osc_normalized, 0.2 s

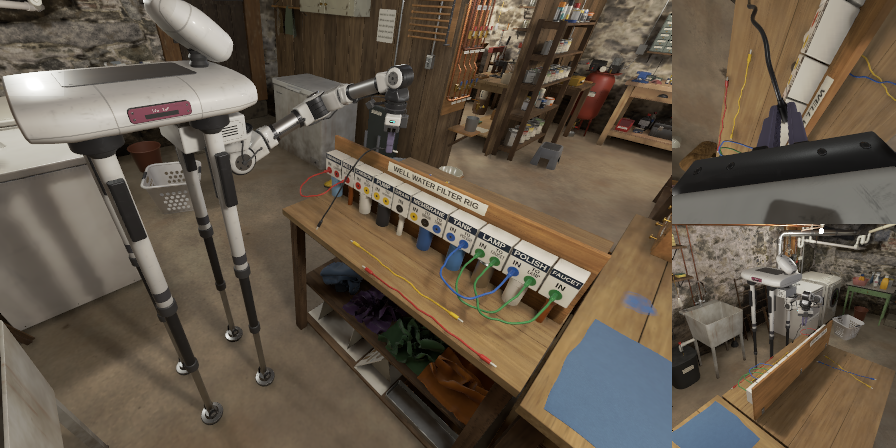R 615 -382 1215, 0 0 -100, 83 55 0, 11. Base. Camera -216 -997 1625, 56 58 -59, 74 -67 4

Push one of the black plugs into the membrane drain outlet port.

[0.040, -0.211, -0.183, 0.006, 0.005, 0.127, 1.00, 0.000, 0.000, 0.000]
